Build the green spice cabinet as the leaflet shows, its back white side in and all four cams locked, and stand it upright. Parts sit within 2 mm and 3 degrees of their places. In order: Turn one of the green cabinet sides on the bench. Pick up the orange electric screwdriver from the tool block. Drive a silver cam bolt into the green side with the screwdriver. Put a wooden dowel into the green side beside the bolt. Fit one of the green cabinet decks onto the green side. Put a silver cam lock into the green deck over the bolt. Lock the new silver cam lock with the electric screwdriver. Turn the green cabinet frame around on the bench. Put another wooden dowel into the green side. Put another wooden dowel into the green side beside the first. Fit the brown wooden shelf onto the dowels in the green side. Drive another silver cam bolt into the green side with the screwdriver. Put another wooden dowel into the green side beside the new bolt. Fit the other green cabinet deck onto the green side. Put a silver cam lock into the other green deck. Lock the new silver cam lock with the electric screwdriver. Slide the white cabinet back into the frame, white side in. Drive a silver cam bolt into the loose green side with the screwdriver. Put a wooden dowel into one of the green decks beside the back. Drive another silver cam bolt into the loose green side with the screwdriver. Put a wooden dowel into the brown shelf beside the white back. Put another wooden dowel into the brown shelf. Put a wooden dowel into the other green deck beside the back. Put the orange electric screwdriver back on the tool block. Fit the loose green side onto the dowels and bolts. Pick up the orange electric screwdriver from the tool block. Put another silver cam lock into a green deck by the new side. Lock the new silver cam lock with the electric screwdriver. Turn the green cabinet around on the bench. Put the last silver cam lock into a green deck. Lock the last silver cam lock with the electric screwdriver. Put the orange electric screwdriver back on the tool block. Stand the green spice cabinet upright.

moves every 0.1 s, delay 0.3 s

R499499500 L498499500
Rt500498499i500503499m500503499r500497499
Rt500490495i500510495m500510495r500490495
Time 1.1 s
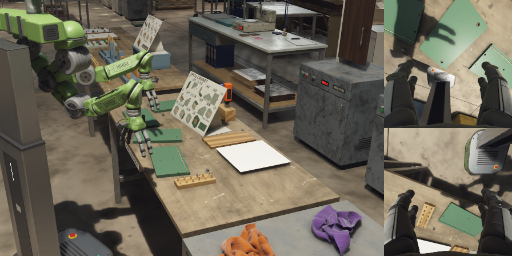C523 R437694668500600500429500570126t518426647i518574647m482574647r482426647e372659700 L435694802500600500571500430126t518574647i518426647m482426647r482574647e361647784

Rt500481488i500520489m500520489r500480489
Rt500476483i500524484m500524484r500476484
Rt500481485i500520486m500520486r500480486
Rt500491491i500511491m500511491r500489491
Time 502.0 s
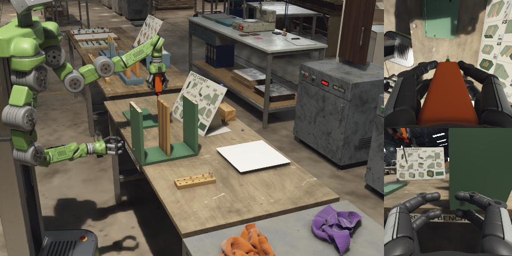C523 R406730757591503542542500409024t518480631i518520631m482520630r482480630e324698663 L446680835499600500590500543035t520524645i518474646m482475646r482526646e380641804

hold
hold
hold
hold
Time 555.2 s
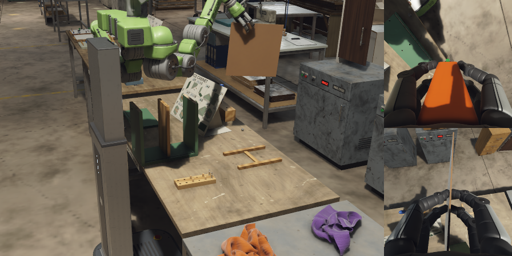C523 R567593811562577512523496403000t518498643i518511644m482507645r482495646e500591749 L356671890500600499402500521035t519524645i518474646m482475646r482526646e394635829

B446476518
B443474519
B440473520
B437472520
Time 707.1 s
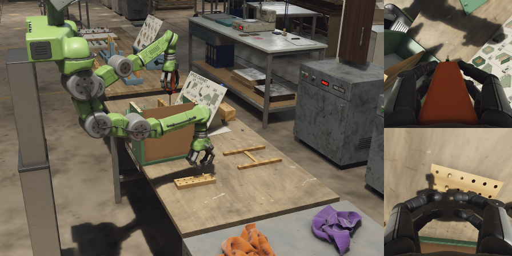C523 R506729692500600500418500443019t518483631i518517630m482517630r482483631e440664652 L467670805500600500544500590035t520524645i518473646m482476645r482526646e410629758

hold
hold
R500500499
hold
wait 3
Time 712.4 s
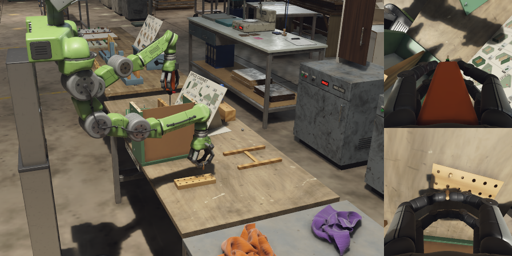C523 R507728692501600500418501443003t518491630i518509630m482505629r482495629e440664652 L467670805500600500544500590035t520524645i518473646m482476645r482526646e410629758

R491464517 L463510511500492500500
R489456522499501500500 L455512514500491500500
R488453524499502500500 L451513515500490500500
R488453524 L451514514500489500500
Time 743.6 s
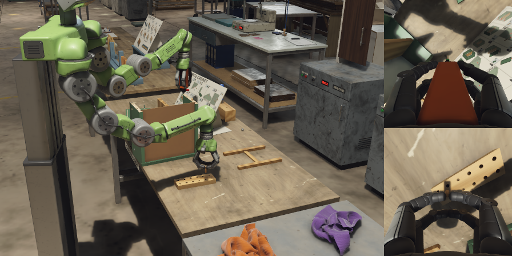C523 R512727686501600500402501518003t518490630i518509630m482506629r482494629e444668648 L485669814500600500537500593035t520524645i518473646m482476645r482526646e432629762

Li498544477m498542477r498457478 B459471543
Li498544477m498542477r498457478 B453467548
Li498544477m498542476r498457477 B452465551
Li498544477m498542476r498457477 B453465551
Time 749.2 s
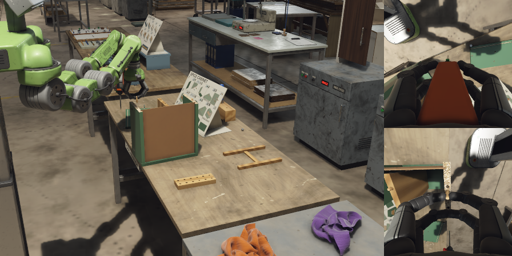C523 R430663739500600500409500459003t518490630i518509630m482506629r482494629e402623669 L401669805500600500506500600035t520524645i518473646m482476645r482526646e365629739

Li498544477m498542476r498457477
Li498544477m498542477r498457478
Li498544477m498542477r498457478
R498499496 Li498544477m498542476r498457477
Li498544477m498542476r498457477
Li498544477m498542477r498457478
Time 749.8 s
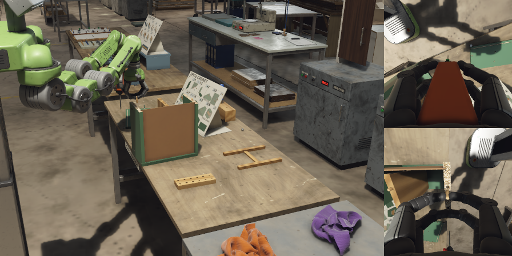C523 R430664739500600500409500459003t518490630i518509630m482506629r482494629e403623669 L401669805500600500506500600035t520524645i518473646m482476645r482526646e365629739

Li498544477m498542477r498457478
Li498544477m498542476r498457477
Li498544477m498542476r498457477
R499501497 Li498544477m498542476r498457477
R499505497500500501500 Li498544477m498542477r498457478
R499509497 Li498544477m498542477r498457478
R499511497500500502500 Li498544477m498542476r498457477
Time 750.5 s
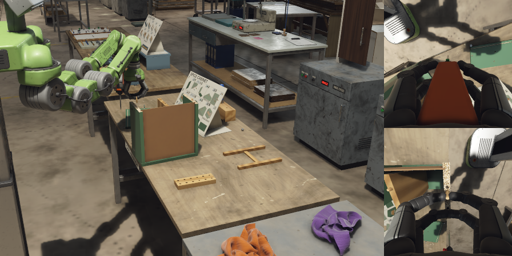C523 R430664738500600500409500459003t518490630i518509630m482506629r482494629e402624669 L401669805500600500506500600035t520524645i518473646m482476645r482526646e365629739

R499511497 Li498544477m498542476r498457477
R500508497500500501500 Li498544477m498542477r498457478
R499504497 Li498544477m498542477r498457478
Li498544477m498542476r498457477
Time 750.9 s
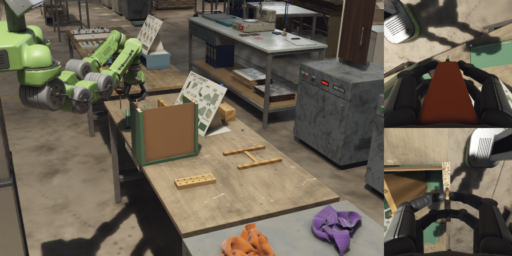C523 R430668738498600500409498459003t518490630i518509630m482506629r482494629e403626669 L401669805500600500506500600035t520524645i518473646m482476645r482526646e365629739

Li498544477m498542476r498457477
Li498544477m498542476r498457477
Li498544477m498542477r498457478
Li498544477m498542477r498457478
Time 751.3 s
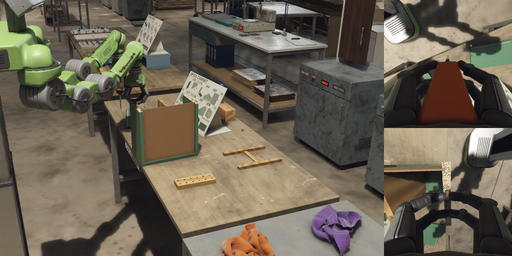C523 R430670739497600500409497459003t518490630i518509630m482506629r482494629e403627669 L401669805500600500506500600035t520524645i518473646m482476645r482526646e365629739

Li498544477m498542476r498457477
Li498544477m498542476r498457477
Li498544477m498542477r498457478
Li498544477m498542477r498457478
Li498544477m498542476r498457477
Li498544477m498542476r498457477
R499499497 Li498544477m498542477r498457478
R499500498 Li498544477m498542477r498457478
R499501498 Li498544477m498542476r498457477
R498501498 Li498544477m498542476r498457477
R498502497 Li498544477m498542476r498457477
R499502496 Li498544477m498542477r498457478
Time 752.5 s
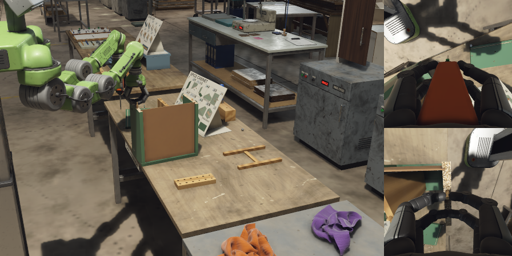C523 R430670739497600500409497459003t518490630i518509630m482506629r482494629e403627669 L401669805500600500506500600035t520524645i518473646m482476645r482526646e365629739

R499502496 Li498544477m498542477r498457478
Li498544477m498542476r498457477
Li498544477m498542476r498457477
Li498544477m498542477r498457478
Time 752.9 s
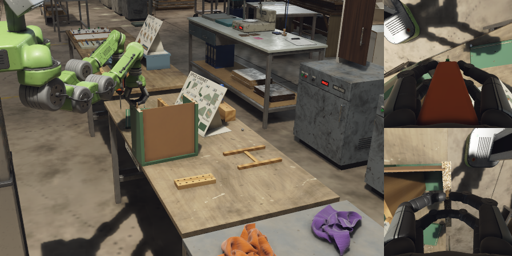C523 R430671739497600500409497459003t518490630i518509630m482506629r482494629e403628669 L401669805500600500506500600035t520524645i518473646m482476645r482526646e365629739

Li498544477m498542477r498457478
Li498544477m498542476r498457477
Li498544477m498542476r498457477
Li498544477m498542476r498457477
Li498544477m498542477r498457478
Li498544477m498542477r498457478
Li498544477m498542476r498457477
Li498544477m498542476r498457477
Li498544477m498542476r498457478
Rt500510494i500484490m500487491r500513491 Li498544477m498542477r498457478
R499503497t500514490i500477483m500481485r500520485 Li498544477m498542477r498457478
R499505497t500515490m500480485 Li498544477m498542476r498457477
R499506497i500476483r500520485 Li498544477m498542476r498457477
R499508497 Li498544477m498542476r498457478
R499509497 Li498544477m498542477r498457478
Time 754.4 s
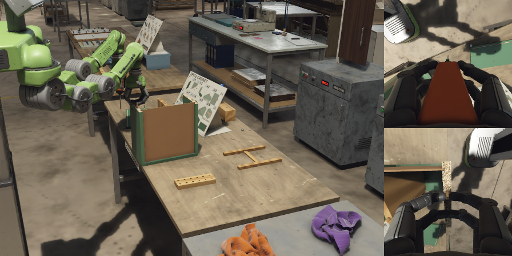C523 R430672739497600500409498459003t519491630i518509630m482505629r482495629e403628669 L401669805500600500506500600035t520524645i518473646m482476645r482526646e365629739

R499511497 Li498544477m498542477r498457478
R499512497 Li498544477m498542476r498457477
R499513497 Li498544477m498542476r498457477
R498513497 Li498544477m498542476r498457478
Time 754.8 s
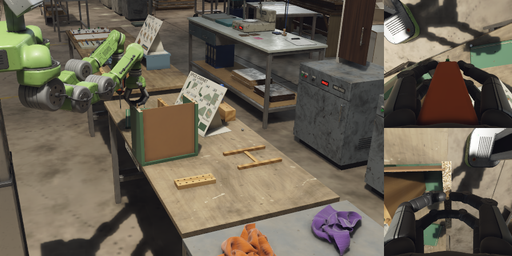C523 R430673739498600500409498459003t519491630i518509630m482505629r482495629e403628669 L400669805500600500507500600035t520524645i518473646m482476645r482526646e366629739

Li498544477m498542476r498457478
Li498544477m498542477r498457478
R499511497 Li498544477m498542476r498457477
Li498544477m498542476r498457477
Li498544477m498542476r498457478
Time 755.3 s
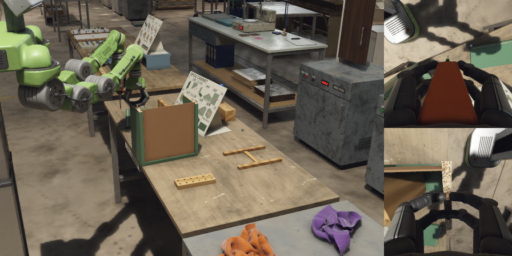C523 R430674739498600500409498459003t519491629i518509630m482505629r482495629e403629669 L400669805500600500507500600035t520524645i518473646m482476645r482526646e366629739

Li498544477m498542476r498457478
R498508497 Li498544477m498542477r498457478
R498506497t500513492i500479487m500483488r500518488 Li498544477m498542476r497457477
R499505497t500506497i500490496m500492496r500508496 Li498544477m498542476r497457477
Rt500499500i500499500m500499500r500501500 Li498544477m498542476r497457478
Ri500501500m500501500r500499500 Li498544477m498542476r497457478
Rt500498500i500502500m500502499r500499499 Li498544477m498542477r497457478
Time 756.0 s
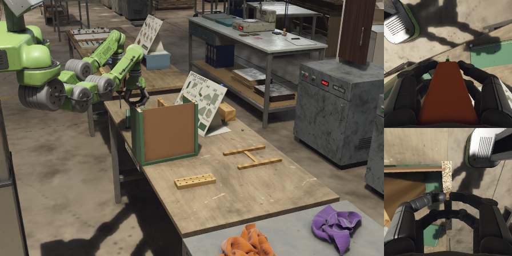C523 R430674739498600500409498459003t519491629i518509630m482505629r482495629e403628669 L401669805500600500506500600035t520524645i518473646m482476645r482526646e366629739

Rt500498500i500502500m500502499r500498499 Li498544477m498542477r497457478
Rt500495501i500504500m500504500r500495500 Li498544477m498542476r497457478
Rt500490501i500511500m500512501r500487501 Li497544477m498542476r497457478
Rt500485502i500516500m500517501r500483501 Li497544477m498542476r497457477
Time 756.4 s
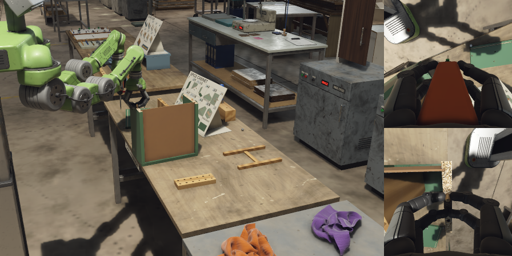C523 R430675739497600499409497459006t519489629i518511630m482507629r482493630e403630669 L401669805500600500506500600035t520524645i518473646m482476645r482526646e365629739

Rt500490501i500512500m500514501 Li497544477m498542476r497457477
Rt500495501i500506501 Li497544477m498542476r497457478
Ri500501500 Li497544477m498542476r497457478
Rt500500499m500502500 Li497544477m498542476r497457478
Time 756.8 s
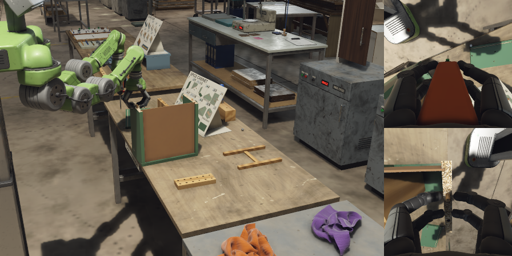C523 R430675739497600500409497459026t519479631i518520630m482517630r482482630e403630669 L401669805500600500506500600035t520524645i518473646m482476645r482526646e365629739

Rr500499500 Li497544477m498542476r497457477
Li497544477m498542476r497457477
R500500492 Li497544477m498542476r497457478
R502501486501500499500 Li497544477m498542476r497457478
R503509485 Li497544477m498542476r497457478
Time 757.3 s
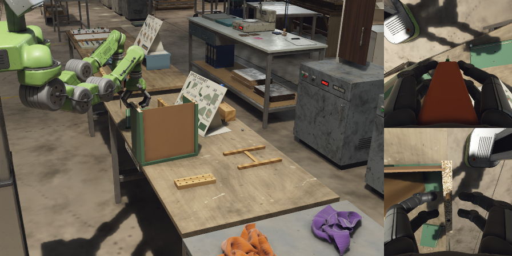C523 R430675739497600500409497459036t519474631i518526630m482526630r482475630e403630669 L401669805500600500506500600035t520524645i518473646m482476645r482526646e365629739

R503519489500500499500 Li497544477m498542477r497457478
R501526493 Li497544477m498542477r497457478
R499530496 Li497544477m498542476r497457478
R499525498 Li497544477m498542476r497457478
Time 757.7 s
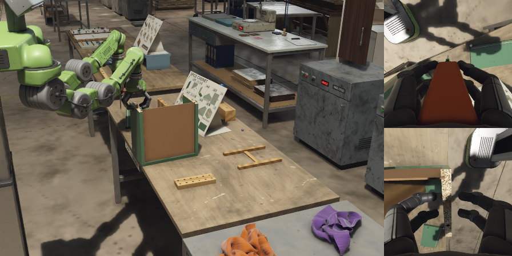C523 R431677735498600501409499459036t519474630i518526630m482526630r482474630e403635666 L401669805500600500506500600035t520524645i518473646m482476645r482526646e365629739

R499517498 Li497544477m498542476r497457478
R499509498 Li497544478m498542477r497457478
Li497544478m497542477r497457478
Li497544477m497542476r497457478
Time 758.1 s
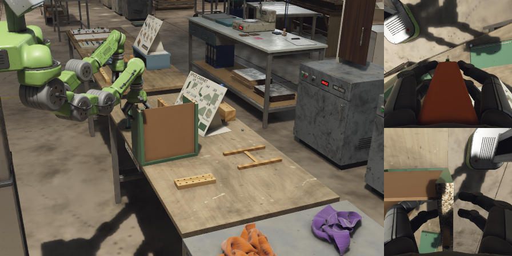C523 R431689734499600500409499459036t519474630i518526630m482526630r482474630e403642664 L401669805500600500507500600035t520524645i518473646m482476645r482526646e365629739

Li497544477m497542476r497457478
Li497544477m497542476r497457478
R499501497 Li497544477m497542476r497457478
R499504497 Li497544478m497542477r497457478
R499506497 Li497544478m497542477r497457478
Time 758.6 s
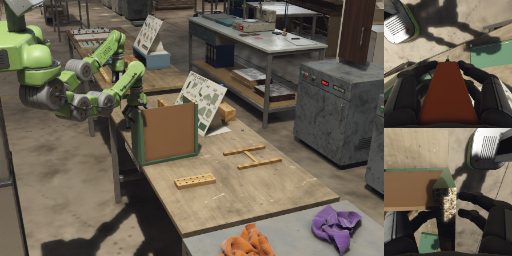C523 R431692734499600500409499459036t519474630i518526630m482526630r482474630e403644664 L401669805500600500506500600035t520524645i518473646m482476645r482526646e365629739

R499507497 Li497544477m497542476r497457478
R499510497 Li497544477m497542476r497457478
R499513497 Li497544477m497542476r497457478
R499515496 Li497544477m497542476r497457478
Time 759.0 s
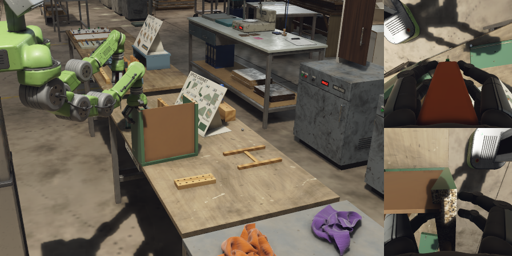C523 R431692735499600501409499459036t519474630i518526630m482526630r482474630e403644664 L401669805500600500506500600035t520524645i518473646m482476645r482526646e365629739

R499518496 Li497544478m497542477r497457478
R498520496 Li497544478m497542477r497457478
R498521495 Li497544477m497542476r497457478
R498521495 Li497544477m497542476r497457478
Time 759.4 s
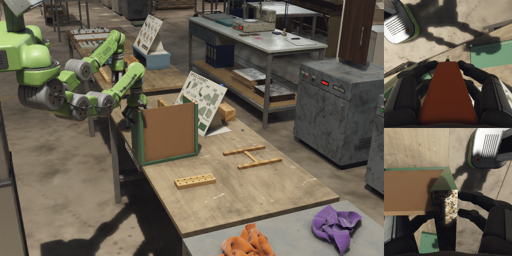C523 R432693735499600502409500459036t519474630i518526630m482526630r482474630e403644664 L400669805500600500507500600035t520524645i518473646m482476645r482526646e366629739

R498522495 Li497544477m497542476r497457478
R498523495 Li497544477m497542476r497457478
R498523494 Li497544478m497542477r497457478
R498524494 Li497544478m497542477r497457478
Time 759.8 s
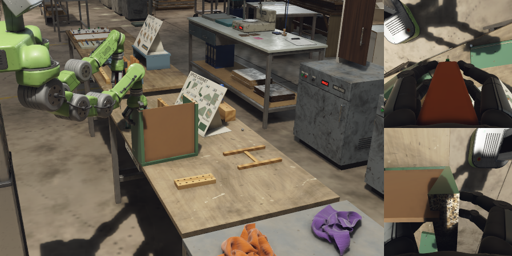C523 R432694735499600503409501459036t519474630i518526630m482526630r482474630e403644664 L400669804500600500507500600035t520524645i518473646m482476645r482526646e366629740

R498524494 Li497544477m497542476r497457478
R498524494 Li497544477m497542476r497457478
Li497544477m497542476r497457478
Li497544477m497542476r497457478
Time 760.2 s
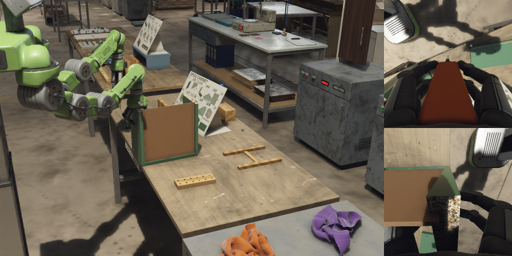C523 R432695735500600503409501459036t519474630i518526630m482526630r482474630e403645664 L400669804500600500507500600035t520524645i518473646m482476645r482526646e366629740

Li497544478m497542477r497457478
Li497544478m497542477r497457478
R498524494 Li497544477m497542476r497457478
R498525494 Li497544477m497542476r497457478
Li497544477m497542476r497457478
R498526494 Li497544477m497542476r497457478
Li497544478m497542477r497457478
Li497544478m497542477r497457478
Li497544477m497542476r497457478
Li497544477m497542476r497457478
Li497544477m497542476r497457478
Li497544477m497542476r497457478
Li497544478m497542477r497457478
R497521493 Li497544478m497542477r497457478
R497515493 Li497544477m497542476r497457478
R498502495496500501500 Li497544477m497542476r497457478
R498485495496500500500 Li497544477m497542476r497457478
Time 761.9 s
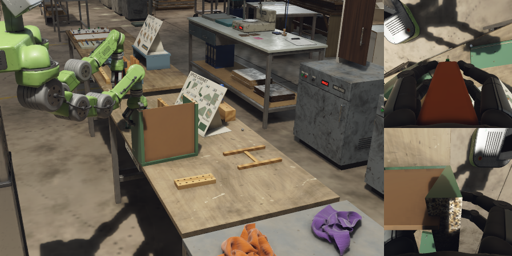C523 R432695735500600504409501459036t519474630i518526630m482526630r482474630e403645664 L400669804500600500507500600035t520524645i518473646m482476645r482526646e366629740

R498466496 Li497544477m497542476r497457478
R498452497498500500500 Li497544478m497542477r497457478
R498452496 Li497544478m497542477r497457478
R498458496499499500500 Li497544477m497542476r497457478
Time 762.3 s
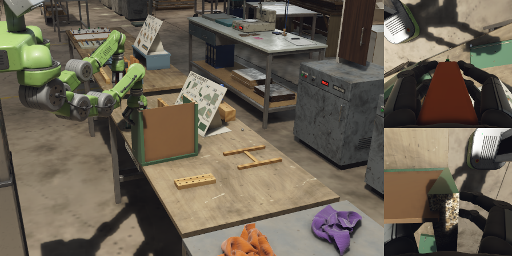C523 R431693735499600499409499459036t519474630i518526630m482526630r482474630e403643664 L401670805500600500506500600035t520524645i518473646m482476645r482526646e366629740

R499470497 Li497544477m497542476r497457478
R499482498499500500500 Li497544477m497542476r497457478
R500491497 Li497544477m497542476r497457478
R499496497 Li497544478m497542477r497457478
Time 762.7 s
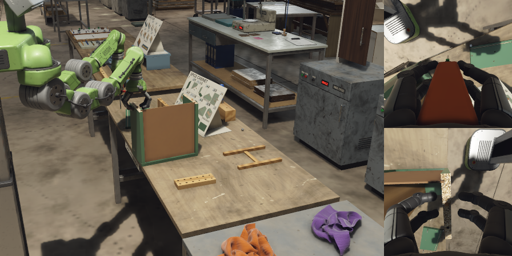C523 R431674734499600498409498459036t519474630i518526630m482526630r482474630e403632667 L400669805500600500506500600035t520524645i518473646m482476645r482526646e365629739

Li497544478m497542477r497457478
Li497544477m497542476r497457478
Li497544477m497542476r497457478
Li497544477m497542476r497457478
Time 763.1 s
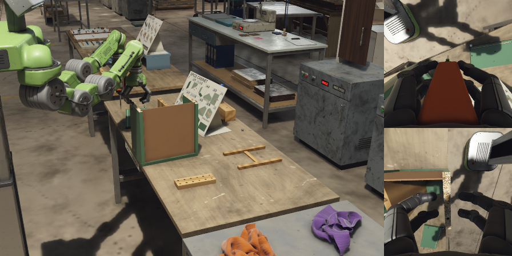C523 R431669735499600497409498459036t519474630i518526630m482526630r482474630e403627667 L401669805500600500507500600035t520524645i518473646m482476645r482526646e365629739

Li497544477m497542476r497457478
R499500497 Li497544478m497542477r497457478
R499500497 Li497544478m497542477r497457478
Li497544477m497542476r497457478
Li497544477m497542476r497457478
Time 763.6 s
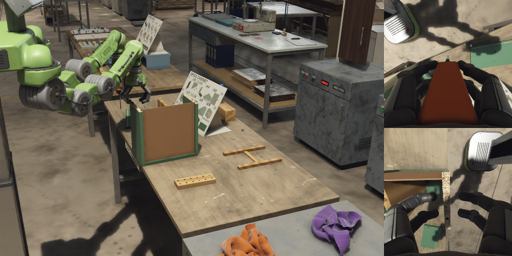C523 R431669734499600497409498459036t519474630i518526630m482526630r482474630e403627667 L401669805500600500506500600035t520524645i518473646m482476645r482526646e365629739

Li497544477m497542476r497457478
Li497544477m497542476r497457478
Li497544478m497542477r497457478
Li497544478m497542477r497457478
Li497544477m497542476r497457478
Li497544477m497542476r497457478
Li497544477m497542476r497457478
Li497544477m497542476r497457478
R501498496 Li497544478m497542477r497457478
R505494495501499498500 Li497544478m497542477r497457478
R512488493503499495500 Li497544477m497542476r497457478
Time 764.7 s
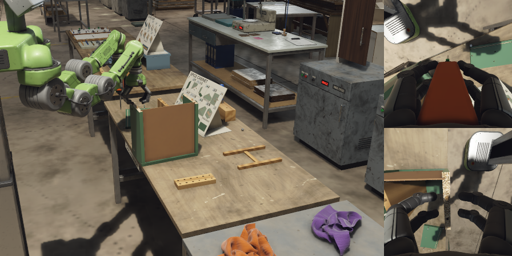C523 R431669734499600497409498459036t519474630i518526630m482526630r482474630e403628667 L401669805500600500506500600035t520524645i518473646m482476645r482526646e365629739

R521481489505498492500 Li497544477m497542476r497457478
R530475485507497489500 Li497544477m497542476r497457478
R535470484508496487500 Li497544478m497542477r497457478
R538468483508496487500 Li497544478m497542477r497457478
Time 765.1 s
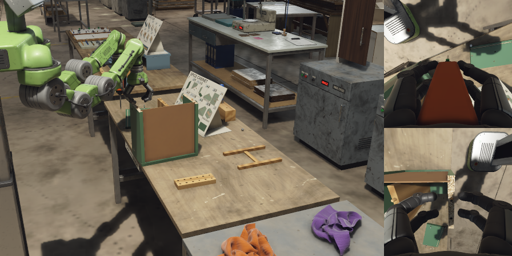C523 R436665733504600500409504458036t519474630i518526630m482526630r482474630e404628666 L401669805500600500506500600035t520524645i518473646m482476645r482526646e365629739

R538468484508496487500 Li497544477m497542476r497457478
R539468484508497486500 Li497544477m497542476r497457478
R538468485508497486500 Li497544477m497542476r497457478
R538469484508496486500 Li497544477m497542476r497457478
